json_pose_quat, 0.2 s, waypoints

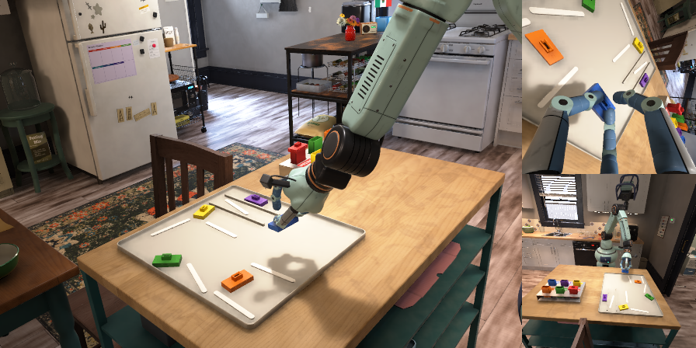R 513 211 122, 70 -8 -71, 26 -90 35, 20, tips 0 -18 146, 14 8 145, -17 11 146. Base. Camera -38 828 574, 64 -65 -40, -73 -68 -6
{"arm": {"position": [0.513, 0.211, 0.122], "rotation": [0.118, 0.906, 0.190, 0.359], "gripper": 0.020, "thumb": [0.000, -0.018, 0.146], "index": [0.014, 0.008, 0.145], "middle": [-0.017, 0.011, 0.146]}, "base": [0.000, 0.000, 0.000]}

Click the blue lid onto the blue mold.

{"arm": {"position": [0.530, 0.158, 0.126], "rotation": [0.122, 0.917, 0.178, 0.335], "gripper": 0.017, "thumb": [0.000, -0.017, 0.145], "index": [0.013, 0.008, 0.145], "middle": [-0.015, 0.008, 0.145]}}
